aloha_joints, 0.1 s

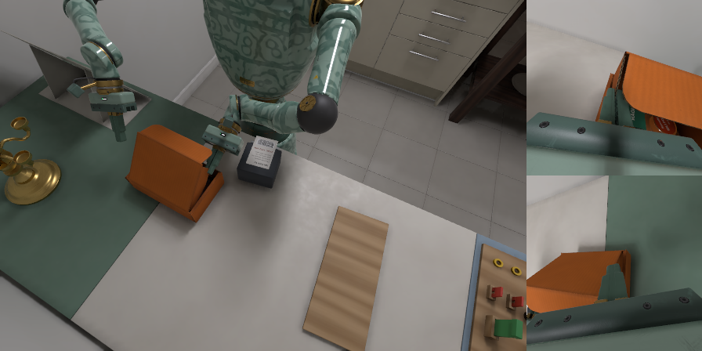R joints 89 50 -90 109 77 -62 75, 572 -167 191, 55 31 -78, 23 -95 -22, 0. L joints 87 17 -124 114 39 -120 167, 516 78 123, 95 4 -31, 6 -100 5, 2. Torso joints 327. Base. Camera 787 391 803, -42 -21 -88, -47 88 1
[1.523, 0.304, -2.171, 1.989, 0.684, -2.097, 2.916, 0.02, 1.558, 0.878, -1.564, 1.904, 1.351, -1.084, 1.307, 0.00, 0.327, 0.000, 0.000, 0.000]

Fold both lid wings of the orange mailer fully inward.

[1.526, 0.304, -2.170, 1.987, 0.695, -2.089, 2.907, 0.00, 1.595, 0.760, -1.563, 1.726, 1.640, -1.122, 1.129, 0.00, 0.327, 0.000, 0.000, 0.000]
